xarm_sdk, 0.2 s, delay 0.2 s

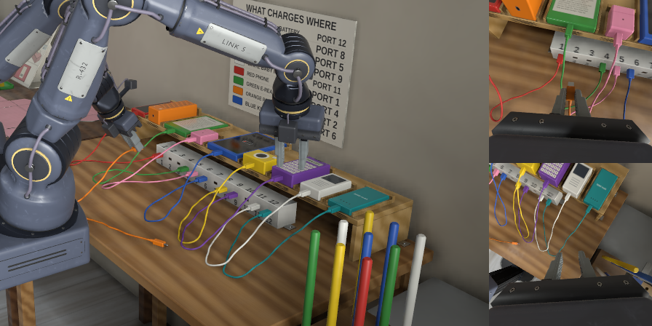R 443 -446 263, 28 20 -94, 57 -82 0, 30. L 486 176 99, 55 7 -83, 12 -99 0, 16. Base. Camera -403 -1260 696, 62 70 -35, 76 -65 5
right.set_servo_cartesian([443.3, -445.9, 262.6, -179.9, -20.2, 34.4])
right.set_gripper_position(236)
left.set_servo_cartesian([485.9, 176.0, 99.0, -179.9, -33.6, 7.1])
left.set_gripper_position(124)
base.move(0.0, 0.0, 0.0)

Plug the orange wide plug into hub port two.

right.set_servo_cartesian([443.2, -445.5, 262.8, -179.9, -20.2, 34.4])
left.set_servo_cartesian([549.1, 180.8, 48.2, -180.2, -34.1, -0.6])
left.set_gripper_position(0)
